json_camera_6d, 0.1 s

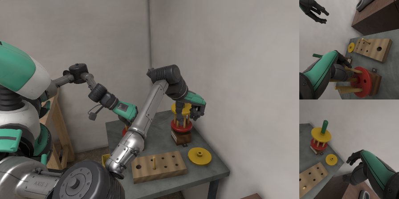R 134 69 662, 5 87 48, 84 -30 45, 41, tips 15 19 125, 23 74 126, 6 75 125, -10 40 66, -21 39 59. L -76 123 862, 23 68 70, -93 -7 37, 1, tips 14 -34 125, 16 -57 125, 7 -44 69, -10 -40 64, -21 -39 58. Base. Camera 687, -4 -88 -48
{"right": {"position": [0.134, 0.069, 0.662], "rotation": [-0.537, -0.381, 0.753, 0.842, -0.299, 0.449], "gripper": 0.041, "thumb": [0.015, 0.019, 0.125], "index": [0.023, 0.074, 0.126], "middle": [0.006, 0.075, 0.125], "ring": [-0.010, 0.040, 0.066], "little": [-0.021, 0.039, 0.059]}, "left": {"position": [-0.076, 0.123, 0.862], "rotation": [-0.297, 0.733, -0.612, -0.928, -0.070, 0.366], "gripper": 0.001, "thumb": [0.014, -0.034, 0.125], "index": [0.016, -0.057, 0.125], "middle": [0.007, -0.044, 0.069], "ring": [-0.010, -0.040, 0.064], "little": [-0.021, -0.039, 0.058]}, "base": [0.000, 0.000, 0.000]}

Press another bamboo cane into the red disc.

{"right": {"position": [0.135, 0.069, 0.663], "rotation": [-0.537, -0.381, 0.753, 0.842, -0.298, 0.450], "gripper": 0.041, "thumb": [0.015, 0.019, 0.125], "index": [0.023, 0.074, 0.126], "middle": [0.006, 0.074, 0.125], "ring": [-0.010, 0.040, 0.066], "little": [-0.022, 0.039, 0.059]}, "left": {"position": [-0.076, 0.128, 0.868], "rotation": [-0.300, 0.730, -0.614, -0.929, -0.078, 0.362], "gripper": 0.000, "thumb": [0.015, -0.039, 0.124], "index": [0.016, -0.056, 0.125], "middle": [0.007, -0.044, 0.072], "ring": [-0.010, -0.040, 0.064], "little": [-0.021, -0.039, 0.058]}, "base": [0.000, 0.000, 0.000]}
